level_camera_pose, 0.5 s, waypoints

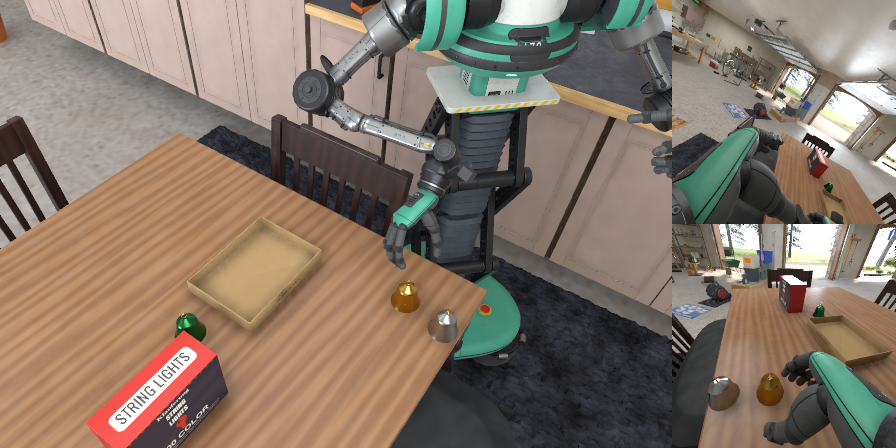R 181 838 704, 20 85 -49, -93 0 -36, 68, tips 15 6 125, 21 88 125, 4 88 125, -12 89 122, -28 90 109. L 512 514 692, -94 33 5, 10 13 99, 96, tips 15 12 123, 21 -106 124, 4 -106 125, -13 -107 122, -28 -104 102. Camera 1836, 1 72 69, 100 -1 0
R545709426520585451407500464068t500500500i500500500m500500500r500500500l500500500 L628628423406533505510513599096t500500500i500500500m500500500r500500500l500500500

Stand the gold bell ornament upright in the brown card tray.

R536703420515585450404501472068 L628628423406533505510512599096
